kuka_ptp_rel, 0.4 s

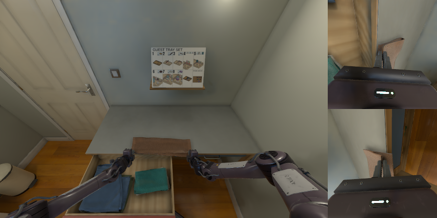R joints 51 33 -124 72 21 -38 15, 523 -200 826, 74 3 -67, -68 0 -74, 4. L joints 13 38 -60 71 12 -18 -29, 529 243 825, 73 -9 -68, 68 0 73, 3. Torso joints 937. Base. Head 0 43. Camera 139 1 1653, 73 0 -68, 0 -100 0

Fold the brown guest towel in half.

R: PTP_REL {A1 -0.90, A2 0.70, A3 -1.30, A4 1.59, A5 3.66, A6 -1.03, A7 -1.40}
R: GRIP(0.0)
L: PTP_REL {A1 -0.40, A2 -0.08, A3 -0.23, A4 0.05, A5 1.33, A6 0.50, A7 -0.41}
L: GRIP(0.0)
